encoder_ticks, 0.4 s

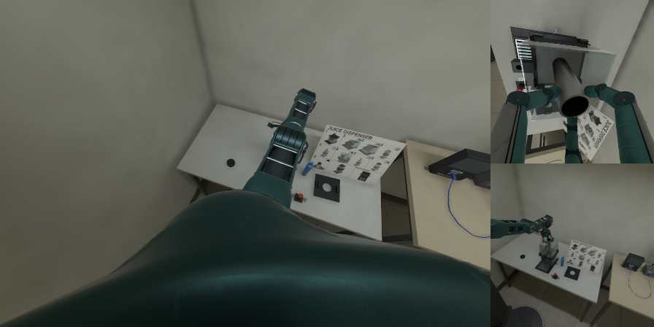R joints 33 60 28 8 -109 20, 562 -308 319, 18 -23 -96, 59 -75 29, 44, tips 0 -29 151, 27 15 152, -27 16 152. Torso joints 836. Base. Camera 95 -8 992, 47 -7 -88, -15 -99 0
2418,2726,2366,2134,804,2280,44,0,-29,151,27,15,152,-27,16,152,836,0,0,2048

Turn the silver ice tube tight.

2425,2711,2401,2308,970,2903,30,0,-14,145,6,4,142,-5,4,141,836,0,0,2048
